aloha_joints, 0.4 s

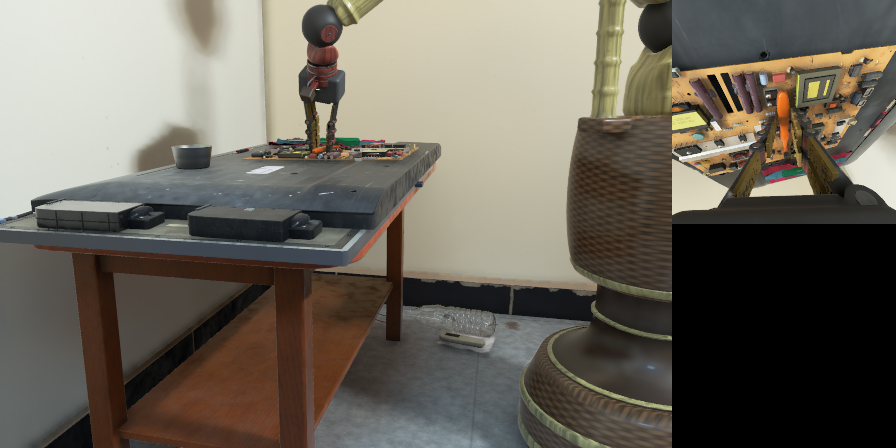R joints -79 37 34 56 -35 58 130, 295 688 691, 47 -8 -88, 47 87 18, 23. Torso joints 6. Camera -1047 951 806, 95 -21 -22, -22 -98 -1
[-1.386, 0.644, 0.590, 0.972, -0.605, 1.009, 2.276, 0.18, 0.006]

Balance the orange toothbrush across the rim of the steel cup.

[-1.385, 0.645, 0.589, 0.971, -0.604, 1.010, 2.273, 0.06, 0.006]
